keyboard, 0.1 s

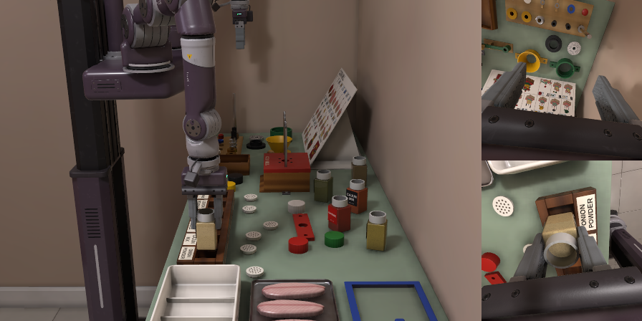R -92 539 1238, -1 100 0, -100 -1 5, 43. L -8 270 2205, 0 100 0, 4 0 100, 94. Base. Camera 649, -1 31 95, 100 3 0

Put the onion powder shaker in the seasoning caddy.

R> a2 f3 s2 x10
